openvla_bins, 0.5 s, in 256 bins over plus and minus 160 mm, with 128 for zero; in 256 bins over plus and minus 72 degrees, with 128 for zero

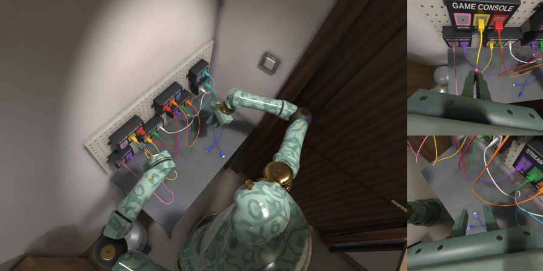R 35 -53 1202, -55 55 63, -41 -83 37, 34. L -217 104 1000, -38 2 93, 81 -48 34, 8. Base. Camera 2103, 11 -45 -89

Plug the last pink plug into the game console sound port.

128 128 128 128 128 128 78 74 95 123 130 117 107 1 128 128 128
